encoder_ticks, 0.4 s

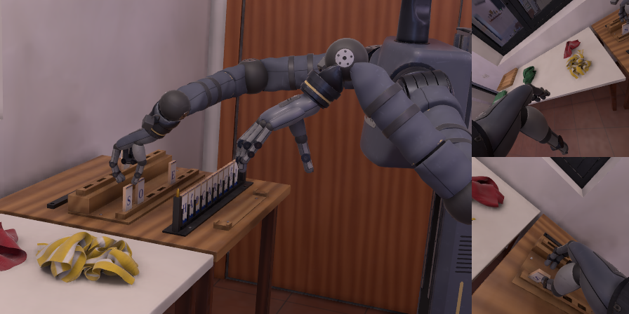R joints 81 14 -92 69 -136 76 -95, 689 -72 103, 3 -1 -100, 93 -37 3, 22, tips 15 29 124, 24 65 125, 6 65 125, -10 40 66, -21 39 60. L joints -13 69 50 127 78 -97 20, 381 438 293, 0 0 -100, -100 0 0, 96, tips 15 12 123, 21 -106 124, 4 -106 125, -13 -107 122, -28 -104 102. Torso joints 649. Base. Camera 515 1777 654, -5 -97 -25, -100 3 6
2967,2212,999,2837,505,2915,965,22,15,29,124,24,65,125,6,65,125,-10,40,66,-21,39,60,1900,2829,2621,3491,2938,947,2271,96,15,12,123,21,-106,124,4,-106,125,-13,-107,122,-28,-104,102,649,0,0,2048

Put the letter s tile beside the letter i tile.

2944,2205,987,2815,496,2891,970,13,15,33,124,24,61,125,6,60,125,-10,41,66,-21,39,59,1900,2829,2621,3491,2938,947,2271,96,15,12,123,21,-106,124,4,-106,125,-13,-107,122,-28,-104,102,649,0,0,2048
